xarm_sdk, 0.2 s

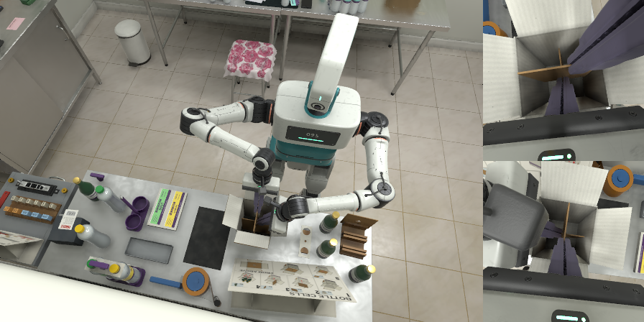R 445 -168 226, 34 0 -94, -1 -100 0, 2. L 474 -147 160, 0 -44 -90, -100 1 0, 2. Base. Camera 828 -133 1315, -47 -11 -88, -19 98 -2
right.set_servo_cartesian([444.9, -167.6, 226.0, 180.0, -20.0, -0.4])
right.set_gripper_position(13)
left.set_servo_cartesian([473.9, -146.6, 160.5, -179.9, -26.3, -90.8])
left.set_gripper_position(13)
base.move(0.0, 0.0, 0.0)

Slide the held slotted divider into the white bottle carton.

right.set_servo_cartesian([444.9, -167.6, 221.0, 180.0, -20.1, -0.4])
right.set_gripper_position(0)
left.set_servo_cartesian([473.9, -146.5, 160.6, -179.8, -26.3, -90.8])
left.set_gripper_position(0)
